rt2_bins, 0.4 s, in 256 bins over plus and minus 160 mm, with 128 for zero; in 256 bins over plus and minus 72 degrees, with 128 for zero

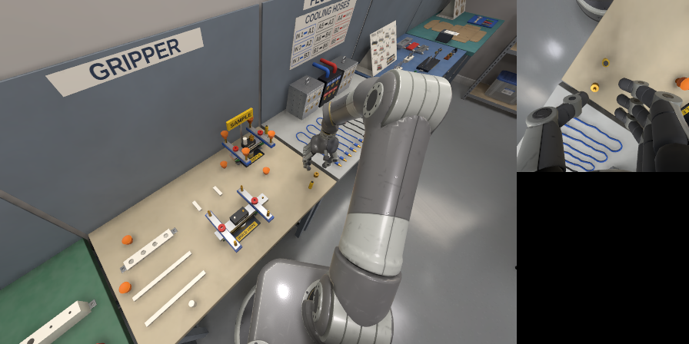R 651 -1 982, -1 0 -100, 2 100 0, 49, tips 0 -37 176, 30 35 178, 0 35 178, -30 35 178. Base. Camera 13 169 1725, 59 10 -80, 17 -99 0

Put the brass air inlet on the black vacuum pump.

0 145 111 83 128 128 134 173 128 128 128 128 128 128 128 128 128 128 128 128 128 128 128
